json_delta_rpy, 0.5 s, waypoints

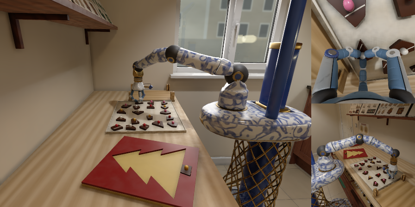R 567 -352 20, 1 1 -100, 69 73 1, 10, tips 0 -14 132, 11 6 132, -12 6 132. Base. Camera 525 908 435, -6 -95 -32, -100 6 2

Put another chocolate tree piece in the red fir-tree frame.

{"arm": {"position": {"x": 0.0, "y": 0.0, "z": 30.0}, "rotation": {"roll": 0.0, "pitch": 0.0, "yaw": 0.1}, "grip": 0.00, "thumb": {"thumb_x": 0.0, "thumb_y": 3.2, "thumb_z": -1.3}, "index": {"index_x": -3.6, "index_y": -1.6, "index_z": -2.9}, "middle": {"middle_x": 4.8, "middle_y": -2.7, "middle_z": -3.1}}, "base": {"forward": 0.2, "left": 0.2, "turn_left": 0.0}}
